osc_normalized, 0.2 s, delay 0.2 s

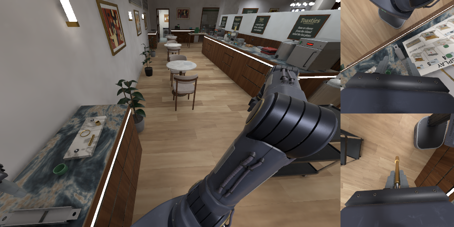R 170 -585 304, 0 0 -100, 0 100 0, 12. L 296 247 362, 0 -1 -100, -46 89 -1, 50. Base. Camera 43 -46 687, 65 -40 -65, -53 -85 0

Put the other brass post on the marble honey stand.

[0.000, 0.000, 0.000, 0.000, 0.000, 0.000, 1.00, -0.011, 0.351, -0.069, -0.002, -0.005, 0.155, 0.10, 0.000, 0.000, 0.000]
